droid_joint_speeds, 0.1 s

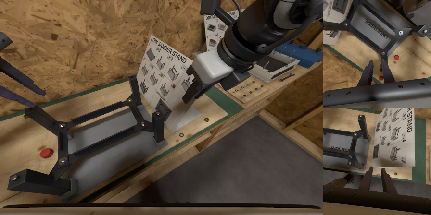R joints 125 42 -99 126 -78 73 54, 398 -89 256, 33 19 -93, 50 -86 0, 29. L joints 117 75 -82 125 -78 108 -55, 367 340 285, 23 7 -97, -94 27 -21, 27. Torso joints 355. Base. Head 0 50. Camera 147 0 504, 64 0 -77, 0 -100 0

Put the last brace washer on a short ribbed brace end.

[-0.43, 0.05, -0.35, 0.42, -0.80, -0.32, 0.44, 0.75, 0.00, 0.00, 0.00, 0.00, 0.00, 0.00, 0.00, 0.79, 0.000, 0.000, 0.000, 0.00, 0.00, 0.00]
